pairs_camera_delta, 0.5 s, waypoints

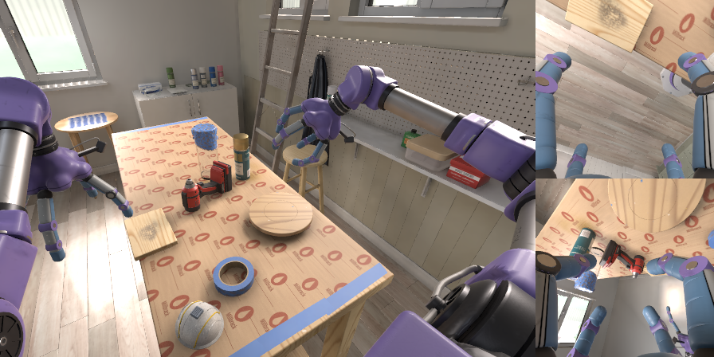R 65 -105 805, -64 47 61, -64 10 -76, 106, tips 0 -68 179, 57 0 179, 0 57 179, -57 0 179. L -452 94 616, 0 84 54, 97 -13 20, 195, tips 0 110 179, 110 0 179, 0 -110 179, -110 0 179. Camera 1551, 0 -84 -54

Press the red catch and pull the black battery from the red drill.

R: position x=-12 y=-37 z=+52 rotation rx=+13.3 ry=-8.8 rz=+12.4 grip=-44 thumb thumb_x=+0 thumb_y=+24 thumb_z=+0 index index_x=-23 index_y=+0 index_z=+0 middle middle_x=+0 middle_y=-23 middle_z=+0 ring ring_x=+23 ring_y=+0 ring_z=+0 | L: position x=+0 y=+0 z=+0 rotation rx=+0.0 ry=+0.0 rz=+0.0
